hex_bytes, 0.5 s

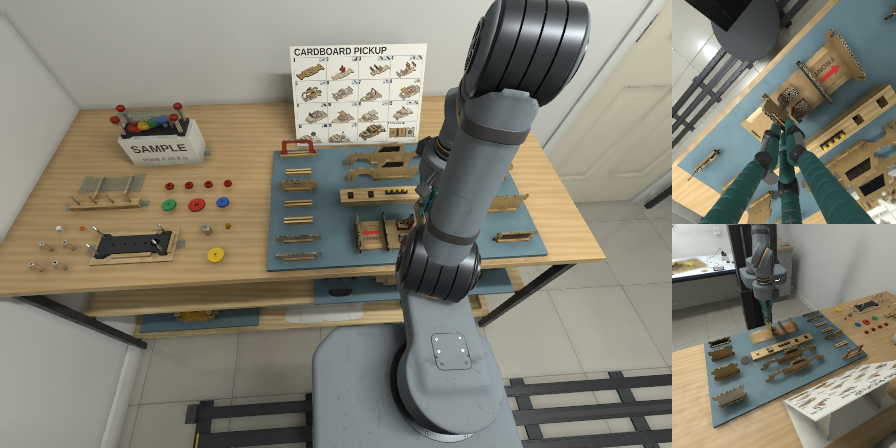R 225 644 460, -1 100 0, -100 -1 -6, 9. Base. Camera 775, 0 84 54, 100 0 0

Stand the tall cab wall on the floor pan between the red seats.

8007FE90E800800800F18800800800
